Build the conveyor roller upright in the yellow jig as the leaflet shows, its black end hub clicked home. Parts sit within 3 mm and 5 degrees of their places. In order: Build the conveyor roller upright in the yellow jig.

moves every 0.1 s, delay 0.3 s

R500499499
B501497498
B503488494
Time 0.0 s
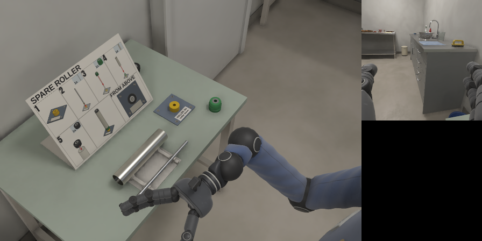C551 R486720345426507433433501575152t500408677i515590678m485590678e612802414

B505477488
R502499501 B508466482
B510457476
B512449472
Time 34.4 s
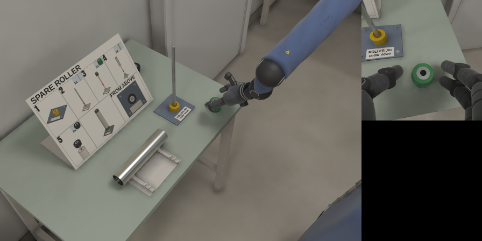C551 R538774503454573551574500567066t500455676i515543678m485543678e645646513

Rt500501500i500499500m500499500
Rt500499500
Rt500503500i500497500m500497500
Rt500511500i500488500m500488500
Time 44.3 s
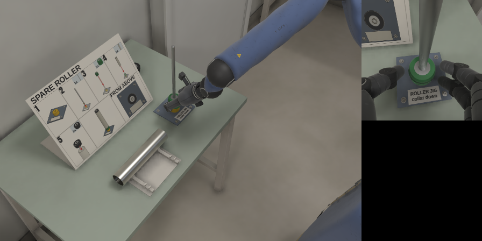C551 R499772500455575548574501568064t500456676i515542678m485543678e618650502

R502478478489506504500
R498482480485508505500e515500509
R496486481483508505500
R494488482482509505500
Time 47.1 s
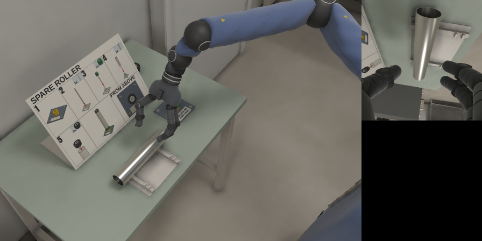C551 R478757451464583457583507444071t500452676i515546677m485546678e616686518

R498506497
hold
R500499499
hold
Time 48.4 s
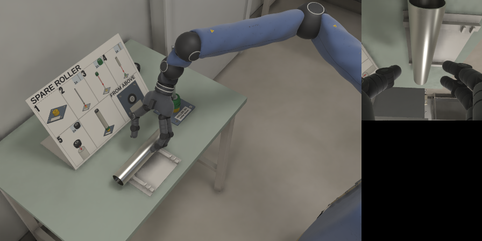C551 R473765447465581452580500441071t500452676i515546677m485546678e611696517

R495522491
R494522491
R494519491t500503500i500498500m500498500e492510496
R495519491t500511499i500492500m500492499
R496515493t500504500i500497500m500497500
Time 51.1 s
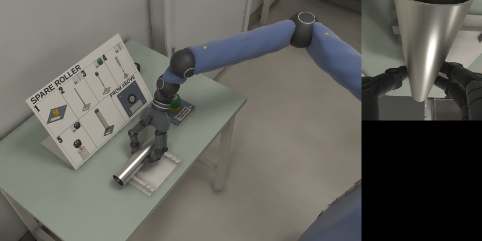C551 R470779442465581452580500441041t500468676i515531678m485532678e606704515

R500467500
R501455501502499501500
R503452503505498502500
R504450506510496504500
R505452508514495505500
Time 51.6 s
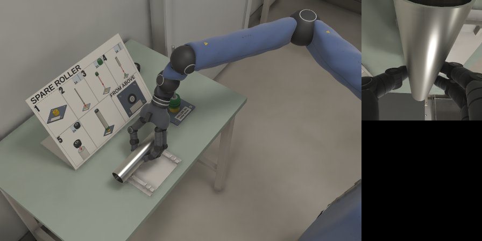C551 R470773442465581452580500441041t500468676i515531678m485533678e606700515

R506456508516494506500
R506460509517493506500e507450486
R506462510518493505500
R506461510518493504500
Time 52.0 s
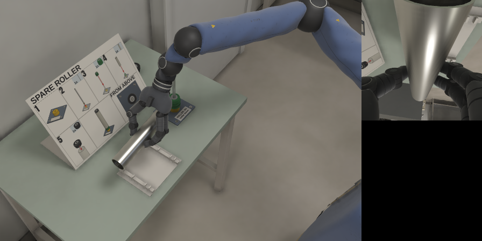C551 R471754445463584461583512445041t500468676i515531678m485533678e609684512

R506462511518493503500
R506462512518493503500
R507463512518493502500
R508463512519493502500
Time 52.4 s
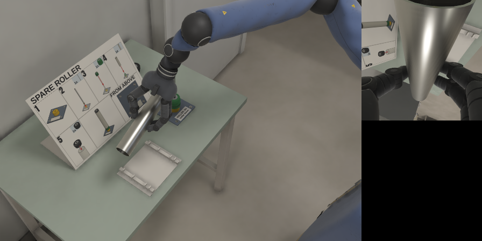C551 R474738450459589479586530459041t500468676i515531678m485533678e613663506

R508463513519493501500
R508464513518493500500
R507464514518493499500e507462472
R508465515519493499500e507463470
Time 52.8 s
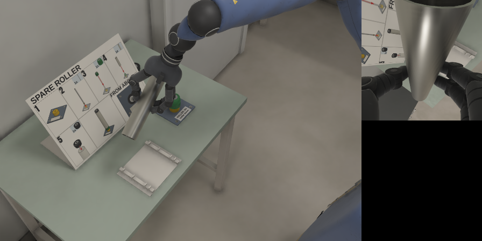C551 R477723456456590498588542478041t500468676i515531678m485533678e616645497

R508464515519493498500e508466470
R509466516518493497500e507471471
R509466516518494497500
R509467517519494497500
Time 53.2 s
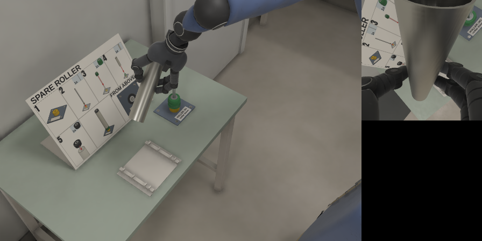C551 R480709463456588517589545499041t500468676i515531678m485533678e621628486

R509468517519494496500
R510469519518494495500
R510469520518495494500
R511470521518495494500
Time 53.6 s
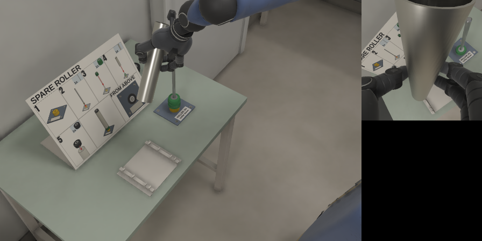C551 R484695471457583536590539519041t500468676i515531678m485533678e624616474

R511472522518495493500
R512473524518496493500
R513476528518497492500e504486478
R515478532517497493500e506489484
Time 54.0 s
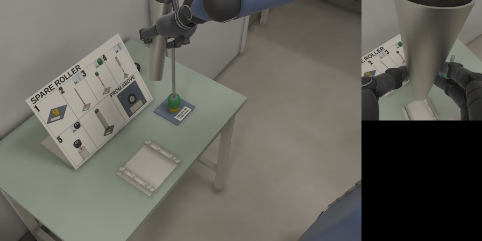C551 R488683481459575553590524535041t500468676i515531678m485533678e627608463

R515484533512498495500e509494496
R514491529506499497500e509499506
R509495518
hold
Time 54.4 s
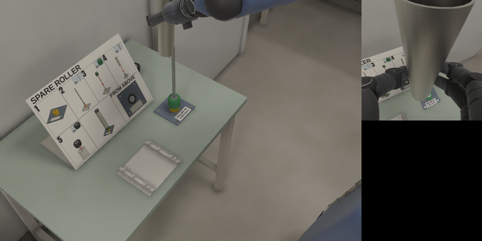C551 R494672494463564568590504544041t500468676i515531678m485533678e630602455

R500498497501500500500
R499498496
R499500498
R500511498
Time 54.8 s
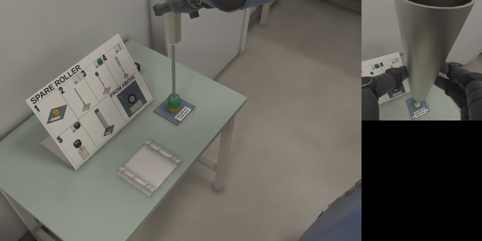C551 R498670502464561571589500545041t500468676i515531678m485533678e634601457

R500524498
R499535498
R499541498t500529489m500474492
R499548498500500499500e485514513
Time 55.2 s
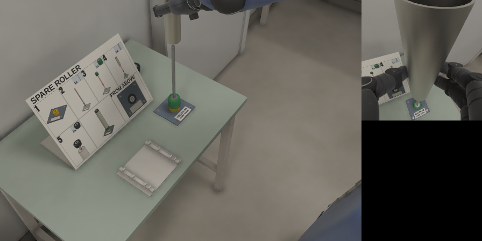C551 R497672502464561571589499545041t500468676i515531678m485533678e633601457

R500551497e483515513
R500552497e482517514
R500552498e481519514
R500553499e480521513
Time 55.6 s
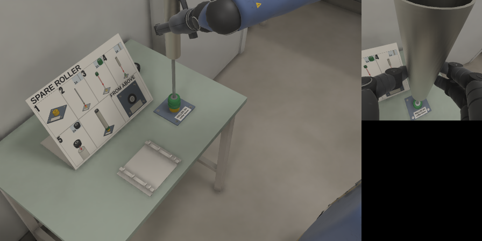C551 R497687502465561571589499545041t500468676i515531678m485533678e629606462

R500553498e479522513
R500549498e479522512
R501545497e480521511
R501537498e483518509
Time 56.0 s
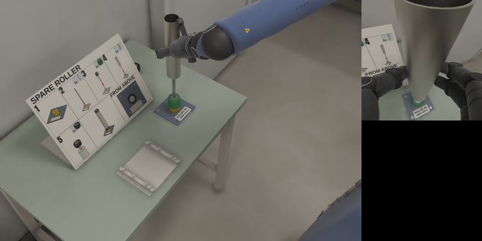C551 R497713502465561571589499545041t500468676i515531678m485533678e621613466

R501527498e487514507
R500519498e491511506
R500514498e493510505
R500511499e494508504
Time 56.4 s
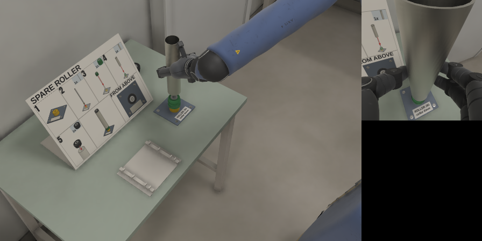C551 R497733502465561571589498545041t500468676i515531678m485533678e612621470

R501508499e495506503
R500503498e497504503
R500500498e499503502
R500498499500500500500e500502501
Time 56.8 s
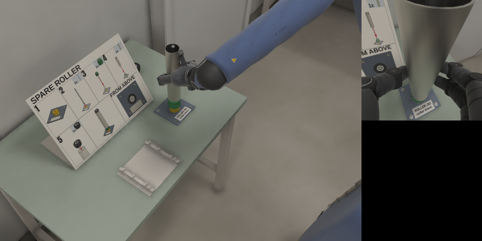C551 R497741502465561571589499545041t500468676i515531678m485532678e609625471

hold
hold
R500502498
R500506498t500523492i500482495m500480494
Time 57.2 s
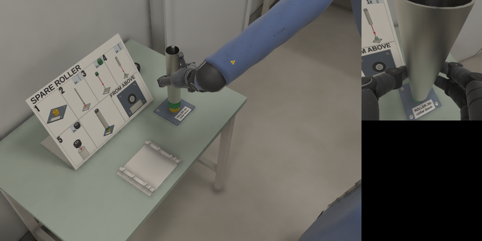C551 R497742502465561571589499545041t500468676i515531678m485532678e609626472

R500505498t500508498i500494499m500493499
Rt500499500i500501500m500501500
R500500499t500498500i500502500m500502500
Rt500497500i500503500m500503500
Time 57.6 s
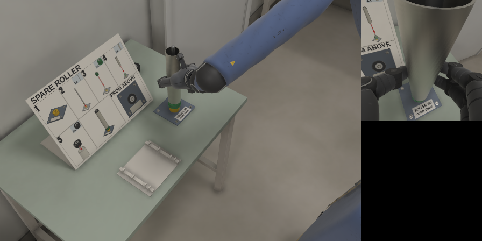C551 R497744502465561571589499545041t500468676i515531678m485533678e608627472

Rt500496500i500504500m500504500
Rt500492500i500507500m500507500
Rt500494500m500505500
Rm500503500
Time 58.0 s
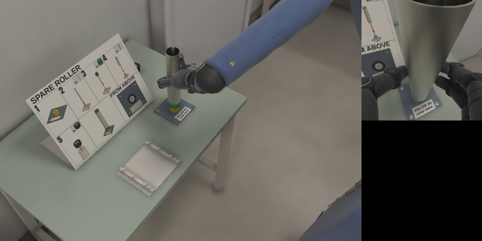C551 R497744502465561571589499545047t500465676i515534678m485535678e608627472

R503499492t500495500i500506500m500504500
R509499481m500504500
R514498472
R515498469
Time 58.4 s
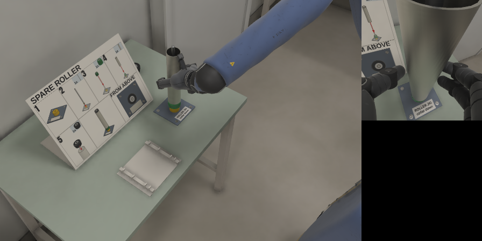C551 R497744502465561571589499545059t500459676i515540678m485541678e608627472

R521497477499499499500e507490495
R534494492499497498500
R542490510498494496500e544480517
R543491523496490494500e558483529
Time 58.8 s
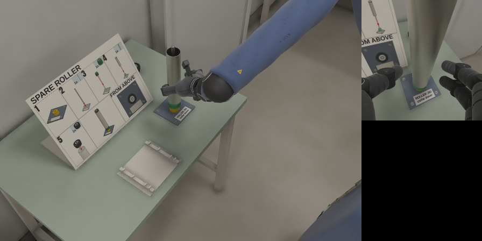C551 R502744492464561571589499546067t500455676i515544678m485544678e608624468

R538490532495488492500e568491541
R531492538495486492500e571503549
R523495544495485492500e568511549
R512497549495484492500e560518547
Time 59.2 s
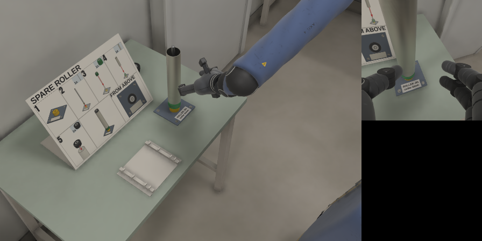C551 R517741495462564566585495553067t500455676i515544678m485544678e624616474

R500500552495483492500e548524543
R487504551495483493500e530528537
R476506547495482494500e513529531
R467509541496482495500e498530526
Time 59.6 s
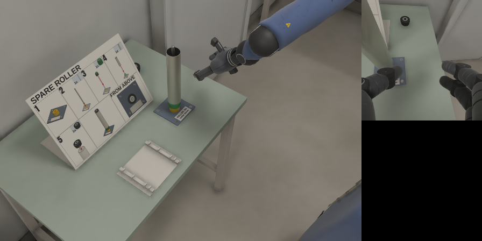C551 R527740513457573553570490570067t500455676i515545678m485544678e651619493

R462511537496482496500e486530522
R458513533497482497500e477531518
R455513529497481497500e469531514
R453515524497481498500e464533511
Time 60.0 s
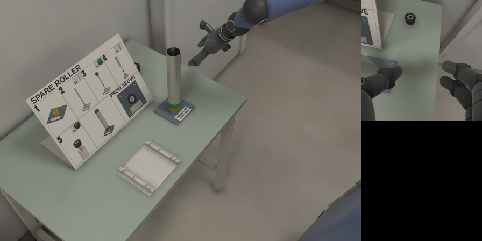C551 R520742531454580538552489585067t500455676i515545678m485544678e657630505

R451515523497481499500e459535509
R451517520497482499500
R451517517497482500500
R450519515497482501500
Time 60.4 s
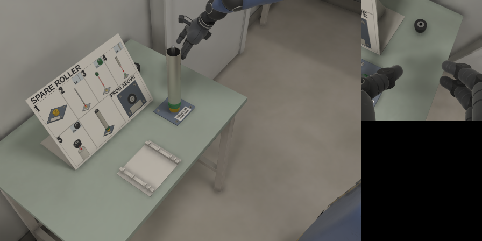C551 R500749546452585519524492597067t500455676i515545678m485544678e645642510

R450521514497482501500e443548494
R451524510498485501500e441550489
R455526507498489502500e445553488
R466527502499494502500e459547491
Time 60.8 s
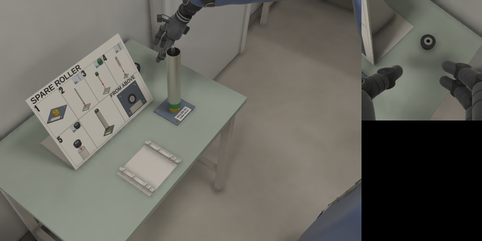C551 R479757554451587501497497600067t500455676i515545678m485544678e625657511

R478525499e474536495
R490514497501500501500
R496504496
hold
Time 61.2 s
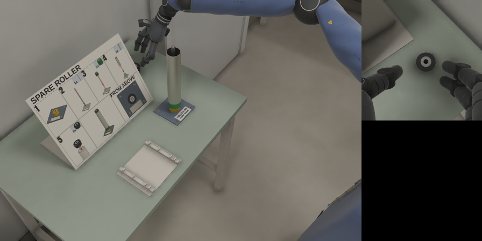C551 R462768558451586489479501598067t500455676i515545678m485544678e604676506

hold
hold
R500499499
R500499499
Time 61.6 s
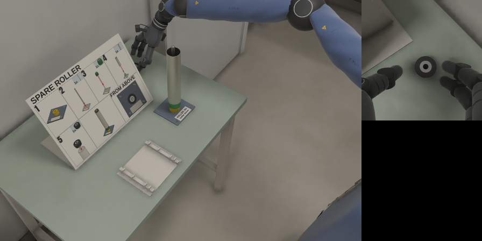C551 R459772557450586489479500598067t500455676i515545678m485544678e601679505

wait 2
R494506501
R490512503
R490517501
R493515499t500503500i500496500m500497500
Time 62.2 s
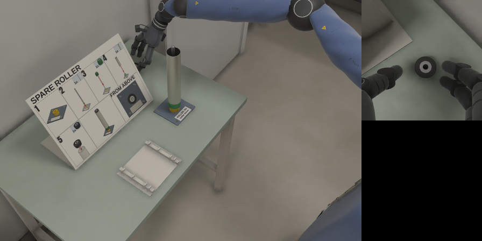C551 R459772557450586489479500598067t500455676i515545678m485544678e601679505

R496514499t500506500i500495500m500495500
R497513498t500503500i500497500m500497500
R498508498t500507499i500494499m500494499
Rt500499500i500500501m500500501
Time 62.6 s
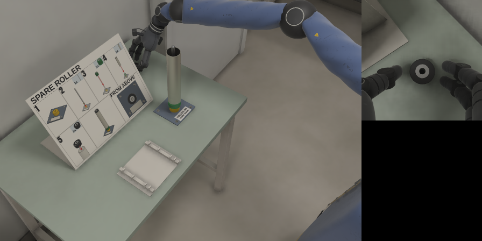C551 R455778558450586489479500598067t500455676i515544678m485544678e596686504

R501499499i500501500m500501500
Rt500502501i500497500m500497500
Rt500511501i500488500m500488500
hold
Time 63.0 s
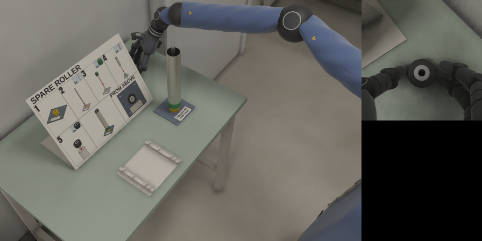C551 R454782558450586489479500598056t500461676i515539678m485539678e595689504

R500499498t500511500i500488500m500488500
Rt500505498i500497499m500497499
Rt500517494i500489496m500488496
Rt500528489i500480493m500480493
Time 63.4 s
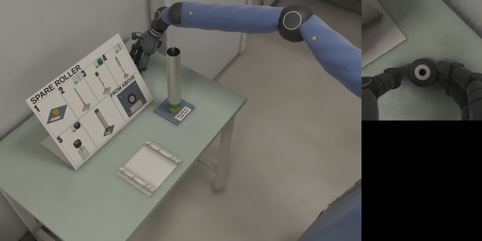C551 R454782558450586489479500598044t500467677i515532678m485533678e595689504

Rt500530488i500478492m500477492
Rt500530488i500476492m500475492
hold
hold
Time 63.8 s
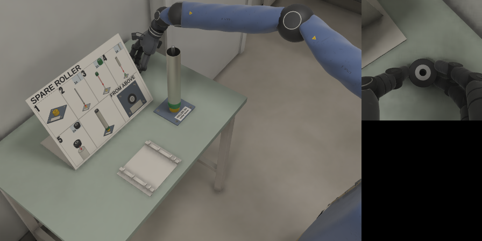C551 R454782558450586489479500598040t500469676i515531678m485532678e595689504

R500483499
R500467499
R504453500
R510450500
